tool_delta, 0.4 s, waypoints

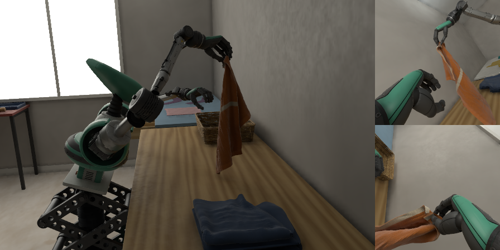R 151 97 1487, 67 74 3, 43 -42 80, 0, tips 21 46 121, 21 65 127, 4 57 125, -12 53 122, -27 56 109. L 67 319 1699, 42 60 -68, -48 78 39, 32, tips 15 -25 123, 21 -71 125, 4 -73 125, -12 -73 122, -28 -75 109. Base. Camera 1393, -1 24 97, 100 4 0

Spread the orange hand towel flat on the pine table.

R500500506500500500499t498523488i499476491m500493496r500501500l500500500 L504495512506500475504t500504501i500499501m500501500r500499500l500500500 B500500500
